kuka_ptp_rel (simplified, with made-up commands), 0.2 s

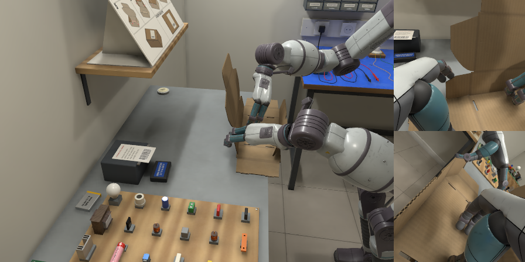R joints 39 31 -34 110 58 -72 -51, 592 -49 824, 24 2 -97, 4 100 3, 52, tips 21 22 153, 30 94 154, 6 94 154. L joints 14 13 3 119 42 -72 17, 578 153 851, 1 -59 -81, -100 1 -2, 119, tips 21 30 140, 30 -147 140, 6 -151 138. Torso joints 513. Base. Camera 626 1035 1467, 14 -82 -55, -99 -17 -1

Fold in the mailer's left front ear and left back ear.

R: PTP_REL {A1 0.03, A2 -0.03, A3 -0.02, A4 -0.05, A5 -0.01, A6 -0.01, A7 0.00}
R: GRIP(35.9)
R: SET_thumb({thumb_x -0.6, thumb_y 6.2, thumb_z -1.4})
R: SET_index({index_x -0.1, index_y -4.9, index_z -0.5})
R: SET_middle({middle_x -0.1, middle_y -1.8, middle_z -1.4})
L: PTP_REL {A1 0.36, A2 -0.18, A3 -1.05, A4 1.00, A5 -3.32, A6 -0.78, A7 1.33}
L: SET_thumb({thumb_x 0.2, thumb_y 0.5, thumb_z 0.1})
